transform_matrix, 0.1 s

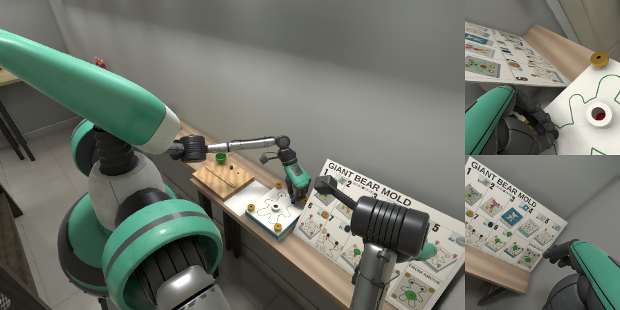R 338 -400 369, 0 0 -100, 100 0 0, 96, tips 15 -12 123, 21 106 124, 4 106 125, -13 107 122, -28 104 102. L 548 -16 78, 0 0 -100, 0 100 0, 0, tips 15 -37 124, 24 -51 125, 7 -53 125, -10 -40 66, -21 -39 59. Base. Camera -12 -479 810, 42 68 -60, 83 -55 -3
right matrix: -0.001 1.000 0.000 0.338 1.000 0.001 0.001 -0.400 0.001 0.000 -1.000 0.369; gripper: 0.096; thumb: 0.015 -0.012 0.123; index: 0.021 0.106 0.124; middle: 0.004 0.106 0.125; ring: -0.013 0.107 0.122; little: -0.028 0.104 0.102
left matrix: -1.000 0.000 0.004 0.548 0.000 1.000 0.001 -0.016 -0.004 0.001 -1.000 0.078; gripper: 0.000; thumb: 0.015 -0.037 0.124; index: 0.024 -0.051 0.125; middle: 0.007 -0.053 0.125; ring: -0.010 -0.040 0.066; little: -0.021 -0.039 0.059
base: 0.000 0.000 0.000

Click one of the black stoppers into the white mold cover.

left matrix: -1.000 0.000 0.004 0.548 0.000 1.000 0.001 -0.016 -0.004 0.001 -1.000 0.076; thumb: 0.015 -0.041 0.124; index: 0.024 -0.050 0.125; middle: 0.007 -0.051 0.125
